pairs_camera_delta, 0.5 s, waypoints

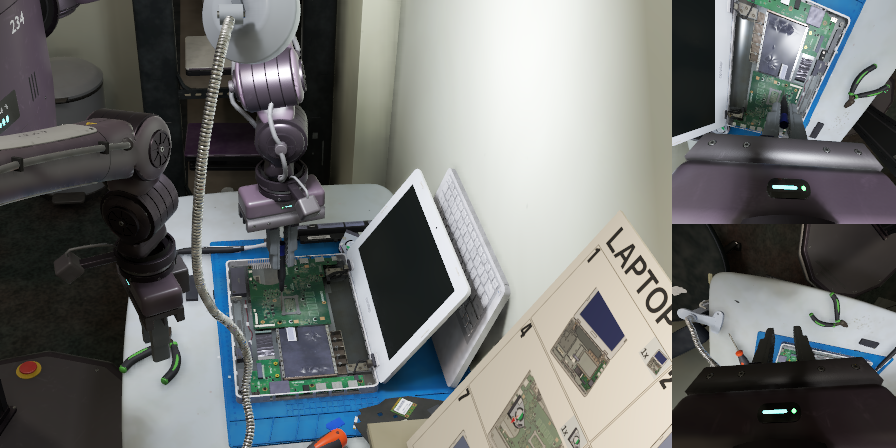R -224 146 1084, -4 81 59, -47 -54 70, 26. L -78 49 1253, -3 81 59, -94 18 -30, 11. Base. Camera 916, 4 -81 -59

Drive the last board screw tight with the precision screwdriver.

R: position x=+0 y=+0 z=+0 | L: position x=-2 y=+5 z=-2 rotation rx=+0.9 ry=-22.2 rz=-16.3 grip=-11 | base forward=+0 left=+0 turn_left=+0.0
